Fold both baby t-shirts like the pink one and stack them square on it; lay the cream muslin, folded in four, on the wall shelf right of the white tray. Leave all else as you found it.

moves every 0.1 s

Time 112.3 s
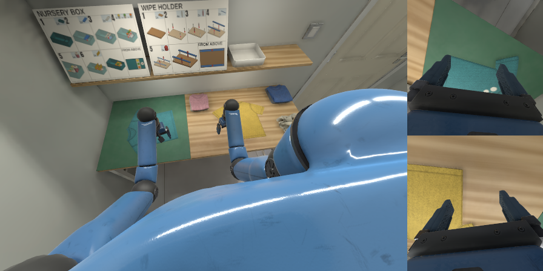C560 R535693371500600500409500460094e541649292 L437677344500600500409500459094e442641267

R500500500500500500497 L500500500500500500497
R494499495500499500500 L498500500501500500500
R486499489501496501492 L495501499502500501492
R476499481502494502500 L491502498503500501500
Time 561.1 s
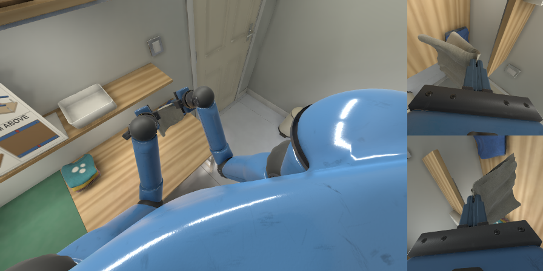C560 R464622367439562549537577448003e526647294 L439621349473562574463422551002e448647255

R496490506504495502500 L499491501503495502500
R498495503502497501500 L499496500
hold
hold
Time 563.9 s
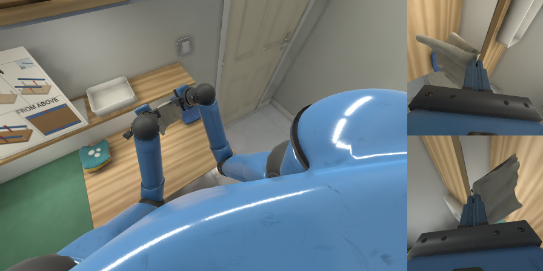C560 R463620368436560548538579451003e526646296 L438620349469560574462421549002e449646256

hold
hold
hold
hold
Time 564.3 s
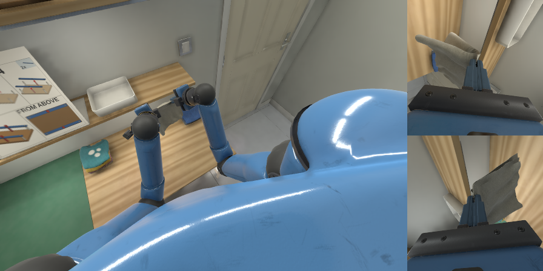C560 R463620368437560548538579451003e526646296 L439619349469560574462421548002e449646256

hold
hold
hold
hold
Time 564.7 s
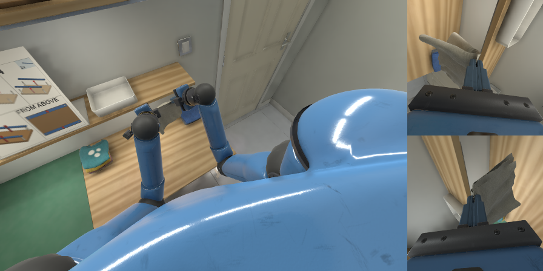C560 R463620368436560548538579451003e526646296 L438620349469560574462421548002e449646256

hold
hold
hold
hold
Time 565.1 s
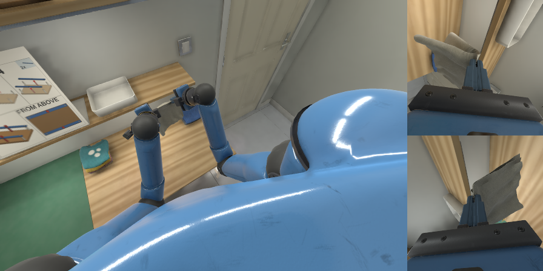C560 R463620368436560548538579451003e526646296 L438619349469560574462421548002e449646256

hold
hold
hold
hold
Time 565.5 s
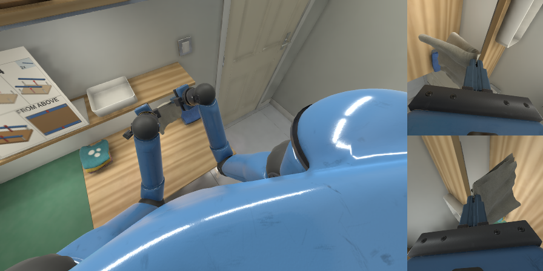C560 R463620368436560548538579451003e526646296 L438619349469560574462421548002e449646256

hold
hold
hold
hold
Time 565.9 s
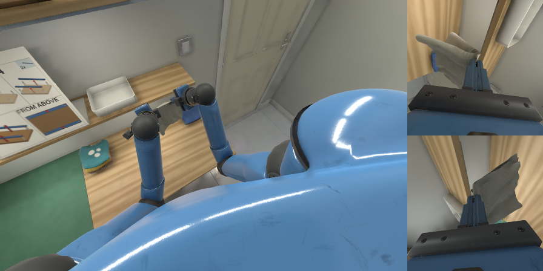C560 R463620368436560548538579451003e526646296 L438619349469560574462421548002e449646256

hold
hold
hold
R504497503 L504497503
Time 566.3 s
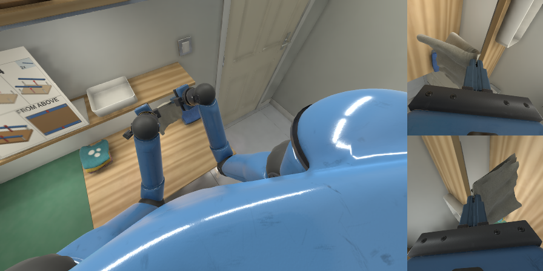C560 R463620368436560548538579451003e526646296 L439619349469560574462421548002e449646256

R509494506500501500500 L508495507500501500500
R513492510499502499500 L512493512499502500500
R514491514499502499500 L513491515499502499500
R514492516 L513491517499502499500
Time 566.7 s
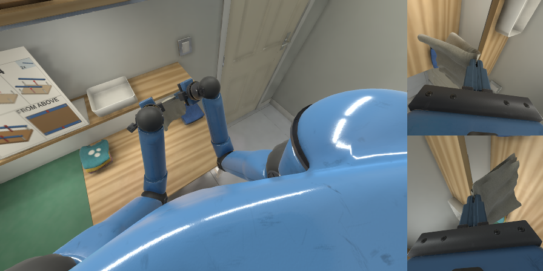C560 R468616373438561549537578450003e526644301 L444616355472561574463422550002e451644262

R512493515499502500500 L511492517
R510493514499502499500 L508494516500502499500
R508494514500502499500 L507495515499502499500
R505495514500502499500 L504496515499502500500
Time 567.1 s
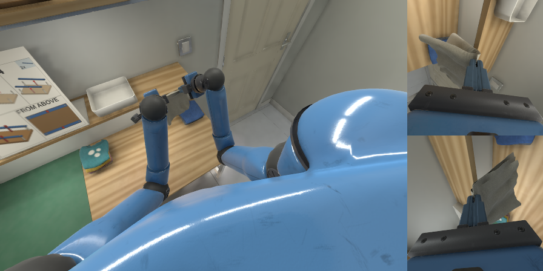C560 R473614380440562550536577448003e526642306 L448614362474563574464423553002e453640269

R503498513499502499500 L503497515499502500500
R502499514498502499500 L501499515498502498500
R500500515497502498500 L499500516498501497500
R498501516497501498500 L497501517497501498500
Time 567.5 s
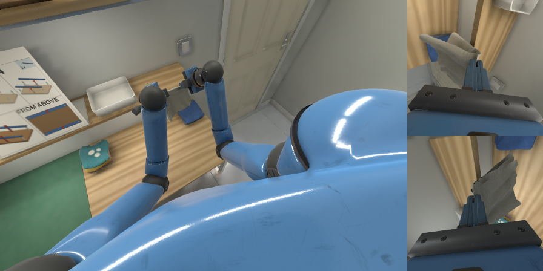C560 R473613385443565550536575444003e525639312 L448614368477565573463425555002e453636275

R496502517497501498500 L495501518496501498500
R495502518496501497500 L494502519496501497500
R494502518496501497500 L493503519497501497500
R493502518497501498500 L492502519497501498500
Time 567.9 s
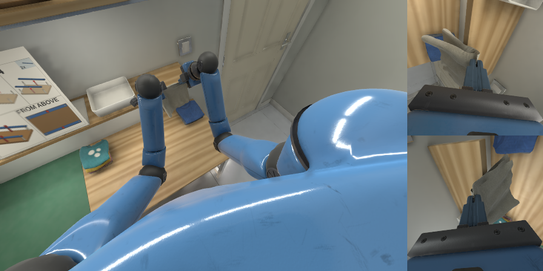C560 R471615394446570546539569439003e523634318 L445615378481570568461431561002e451631282

R491502517497501498500 L492502518497501498500
R491502516497501497500 L491502516496501497500
R491502515497501497500 L490502515496501497500
R490502515496500498500 L489502516497500498500
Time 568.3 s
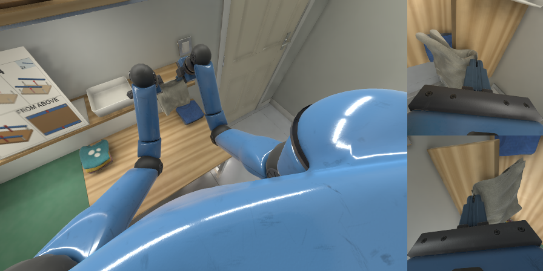C560 R467616402449575543540564435003e519629324 L440616386485575564460436565002e448626288

R490502516496500498500 L490502516497500498500
R490503516497500498500 L490503515497500498500
R490503516497500498500 L490503516497500498500
R490502516497500498500 L490502516497500498500
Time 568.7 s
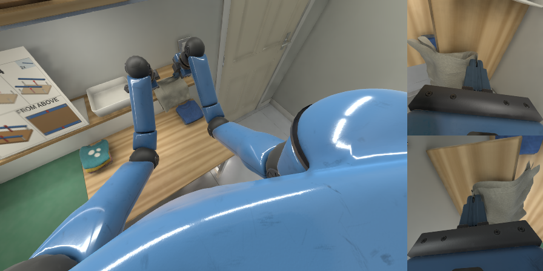C560 R462617409452579538542559432003e516622329 L436617393487579560458441568002e444620293

R490502516497500498500 L490502515497500498500
R490503516497500498500 L490503515497500498500
R490503516497500498500 L490503516497500498500
R490503516497500498500 L490503516497500498500
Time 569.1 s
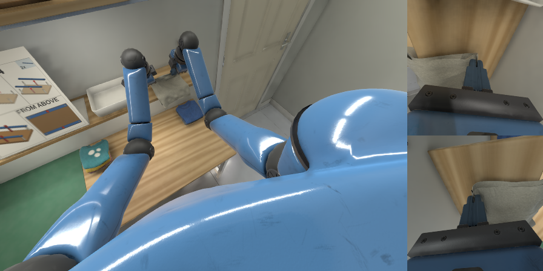C560 R457619417454582534545554429003e513615335 L432619400490582556456446571002e441613299

R491503515497500498500 L490503516497500498500
R491503515497501498500 L490503515497500498500
R491503516497500498500 L490503515497500498500
R490503516498500498500 L489503516497500498500
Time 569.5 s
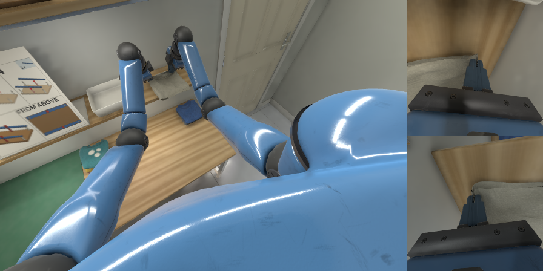C560 R453621424457585530546549426003e509605340 L427621408492585552454451574002e438605304

R490504516498500498500 L490504516497500498500
R490504516497500498500 L490504515498500498500
R491503515497500499500 L490504515498500499500
R493503511498500499500 L492503512498500499500
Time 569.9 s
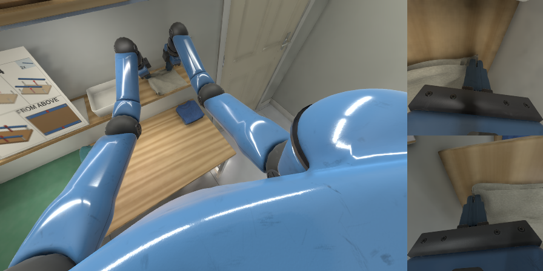C560 R449622430459587526547545424003e506593345 L423622414494587549453455576002e435593309

R496502507 L496502507
R498501503500501499500 L498501503499500500500
R500500501
R500499500500500500500
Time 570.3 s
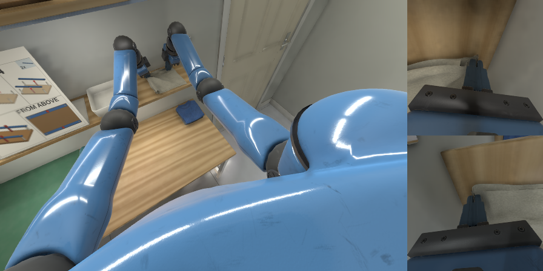C560 R448623432460588526547544424003e505588346 L422623416495588547453456576002e434588311

hold
hold
hold
R500501500 L500501500
L500502500
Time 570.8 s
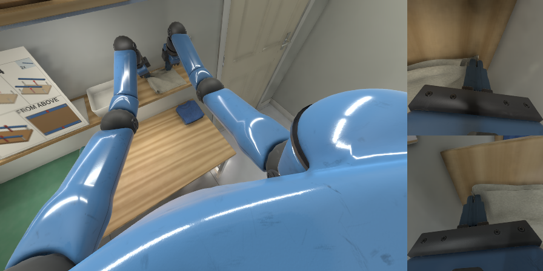C560 R448623432460588526547544424003e505588346 L422623416495588548453456576002e434588311

R500501500 L500502500
R500502500 L499503500
R500503501 L499503500
R500503501 L500503500
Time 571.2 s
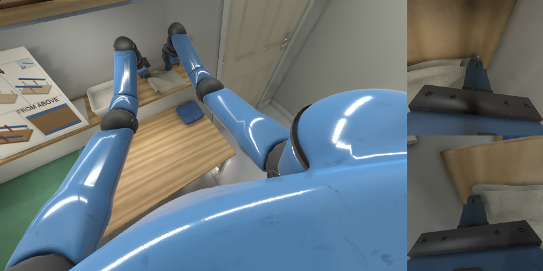C560 R448623433459588526547544424003e505588347 L422623416495588548453456576002e434588311

hold
L499504500
hold
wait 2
R499502502499500500510 L499502501499500499510
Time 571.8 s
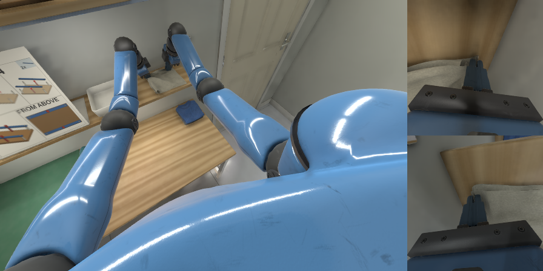C560 R448623433459588526547545424003e505588347 L422624416495588548453455576002e434588311

R498501503499500500512 L498502503499500499513
R498501504 L497501504
R497500504500500499519 L497499504500500500512
R498500503 L497499503
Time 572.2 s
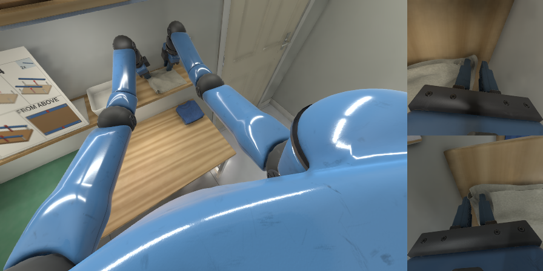C560 R447623434460588526547544424021e505583348 L421623418496588548453456576022e434585312

R498501502 L498500503
R499501502
hold
hold
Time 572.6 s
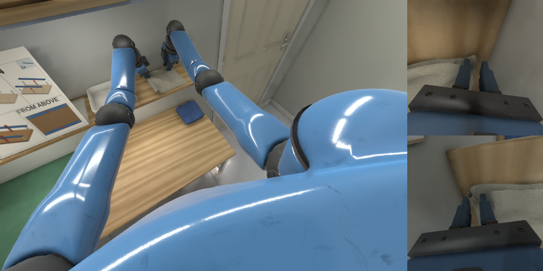C560 R446623434460588525547544424021e504581348 L420623418496588547453456577022e433583312

hold
hold
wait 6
L500501501
hold
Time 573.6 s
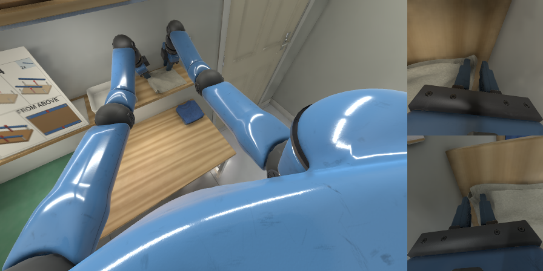C560 R447623434460588526547544424021e504581348 L420623418496588548453456576022e433583312

hold
R500498501 L500498501
R500495501 L500494501
R500491501 L499490500
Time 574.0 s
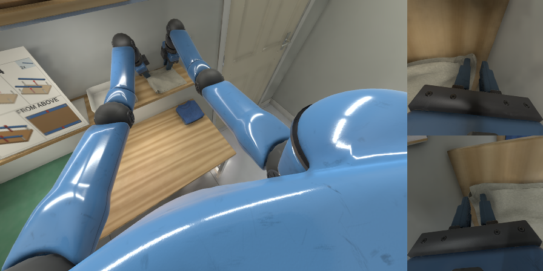C560 R447622434460588525548544424022e505580348 L421622418496588547453456577022e433582312

R501487500 L499487499
R503486499 L499486497
R504487498 L499487495
R504488497 L500489494
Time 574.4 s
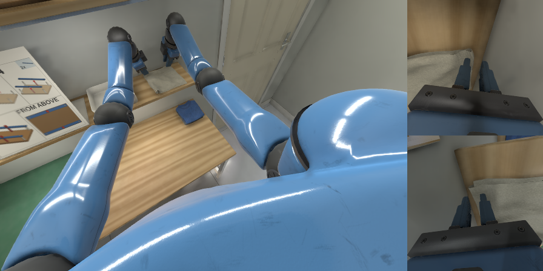C560 R448616434460588526547544424022e505579348 L420616417496588548453456576022e433582312

R505489497 L501489494
R505492497 L501492494
R504495497 L501495495
R502497498 L501497497
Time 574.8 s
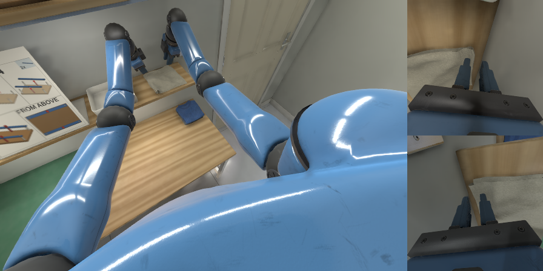C560 R450613433460588526547544424022e506582348 L420613415496588548453456576022e433585311

R501498499
hold
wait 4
R501499500 L500499499
hold
